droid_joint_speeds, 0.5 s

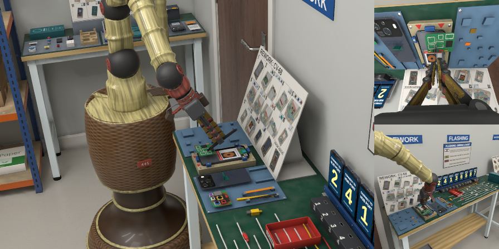R joints -4 -1 39 93 42 47 -106, 572 173 888, 11 50 -86, -99 16 -4, 5. Torso joints 67. Base. Camera 2009 -394 1782, -84 27 -48, 34 94 -7

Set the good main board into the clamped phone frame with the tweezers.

[0.01, 0.09, 0.00, -0.10, 0.00, 0.00, -0.03, 0.95, 0.000, 0.000, 0.000, 0.000]
